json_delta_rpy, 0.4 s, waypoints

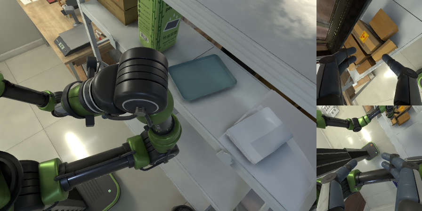R 323 -198 887, -4 40 -92, 86 -45 -23, 56, tips 0 -37 145, 12 36 147, -12 36 147. L 685 115 267, 60 14 -79, -61 -56 -56, 60, tips 0 39 146, 12 -38 147, -12 -38 147. Camera 300 -444 1288, 36 34 -87, 77 -64 7

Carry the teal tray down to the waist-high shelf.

{"right": {"position": {"x": 73.3, "y": -11.4, "z": -26.0}, "rotation": {"roll": 10.1, "pitch": 4.4, "yaw": -17.3}, "grip": 0.28, "thumb": {"thumb_x": 0.0, "thumb_y": 15.9, "thumb_z": -2.9}, "index": {"index_x": 0.0, "index_y": -13.7, "index_z": -1.9}, "middle": {"middle_x": 0.0, "middle_y": -13.7, "middle_z": -1.9}}, "left": {"position": {"x": -46.1, "y": -54.0, "z": 86.4}, "rotation": {"roll": -10.3, "pitch": -4.1, "yaw": 18.7}, "grip": 0.33, "thumb": {"thumb_x": 0.0, "thumb_y": -13.3, "thumb_z": -1.9}, "index": {"index_x": 0.0, "index_y": 11.4, "index_z": -1.4}, "middle": {"middle_x": 0.0, "middle_y": 11.4, "middle_z": -1.4}}}
